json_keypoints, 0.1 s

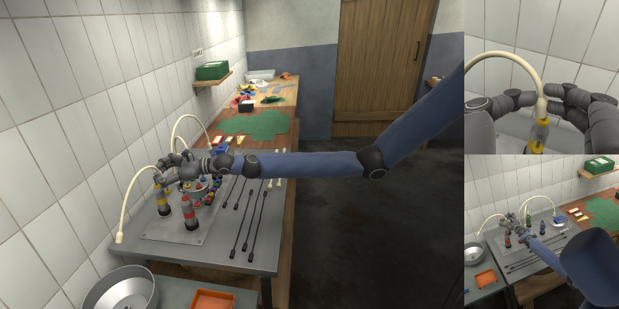R 1099 -562 232, 96 -26 -8, -24 -96 16, 9, tips 0 -17 158, 15 11 159, -15 17 161. Base. Camera 882 290 701, -7 -88 -47, -98 15 -12
{"arm": {"points": [983.8, -531.0, 241.2, 1102.9, -548.0, 229.2, 1095.9, -575.7, 234.0], "thumb": [0.0, -17.1, 157.7], "index": [15.2, 11.5, 159.2], "middle": [-15.2, 17.2, 161.2]}, "base": [0.0, 0.0, 0.000]}

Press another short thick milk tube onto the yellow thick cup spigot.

{"arm": {"points": [1002.0, -557.7, 234.5, 1120.5, -576.7, 224.5, 1115.8, -596.1, 225.5], "thumb": [0.0, -5.2, 150.8], "index": [15.2, 2.8, 154.4], "middle": [-15.2, 3.8, 154.6]}}
